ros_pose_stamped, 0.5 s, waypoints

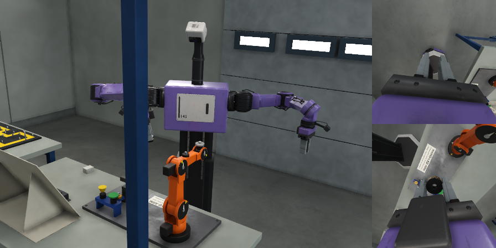R 470 -178 400, -5 24 -97, 99 16 -1, 41. L 247 550 290, 0 0 -100, 82 -57 1, 26. Base. Camera 1896 97 925, -95 -8 -31, -9 100 3
right_pose: {position: {x: 0.4703, y: -0.1783, z: 0.3996}, orientation: {x: -0.642, y: -0.756, z: -0.078, w: 0.099}}
right_gripper: {position: 0.0408}
left_pose: {position: {x: 0.2470, y: 0.5501, z: 0.2902}, orientation: {x: 0.887, y: 0.462, z: 0.000, w: 0.003}}
left_gripper: {position: 0.0255}
base: {forward: 0.0000, left: 0.0000, turn_left: 0.000}

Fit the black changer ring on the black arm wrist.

right_pose: {position: {x: 0.4765, y: 0.0024, z: 0.4405}, orientation: {x: -0.605, y: -0.786, z: -0.078, w: 0.103}}
right_gripper: {position: 0.0309}
left_pose: {position: {x: 0.2466, y: 0.5500, z: 0.2903}, orientation: {x: 0.887, y: 0.462, z: 0.000, w: 0.003}}
